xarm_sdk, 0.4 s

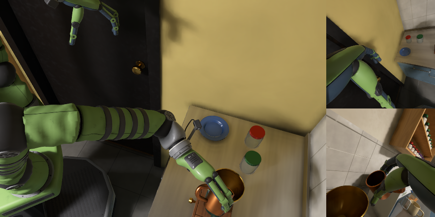R 583 -602 335, 22 -58 -78, 2 -80 60, 63, tips 15 0 146, 23 79 144, 6 79 144. L 438 -51 533, 0 0 -100, -100 0 0, 118, tips 15 27 141, 23 -110 144, 6 -110 144. Camera 346 -755 1049, 26 55 -80, 91 -43 0
right.set_servo_cartesian([583.4, -602.4, 335.1, 142.5, -9.2, 8.6])
right.set_gripper_position(456)
right.move_thumb(14.9, 0.2, 145.8)
right.move_index(22.8, 78.6, 144.2)
right.move_middle(5.9, 78.6, 144.4)
left.set_servo_cartesian([438.1, -51.1, 533.4, 180.0, 0.0, -90.0])
left.set_gripper_position(850)
left.move_thumb(15.1, 27.5, 140.9)
left.move_index(23.2, -110.2, 143.8)
left.move_middle(6.1, -110.3, 143.7)

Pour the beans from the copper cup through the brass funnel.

right.set_servo_cartesian([585.9, -601.1, 337.5, 139.1, -1.4, 8.8])
right.set_gripper_position(347)
right.move_thumb(16.0, 21.2, 148.2)
right.move_index(22.0, 59.8, 139.7)
right.move_middle(6.2, 67.0, 140.6)
left.set_servo_cartesian([438.0, -51.0, 533.5, 180.0, 0.0, -90.0])
